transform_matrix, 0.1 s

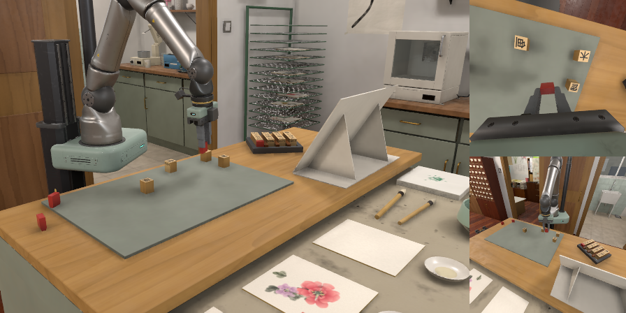R 468 -119 109, 2 7 -100, 25 97 8, 27. Base. Camera 835 -1341 468, -21 93 -30, 98 22 1
matrix: -0.968 0.249 0.023 0.468 0.250 0.965 0.075 -0.119 -0.004 0.078 -0.997 0.109; gripper: 0.027
base: 0.000 0.000 0.000

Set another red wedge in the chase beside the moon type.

matrix: -0.914 0.404 0.042 0.498 0.406 0.910 0.080 -0.069 -0.006 0.090 -0.996 0.109; gripper: 0.000
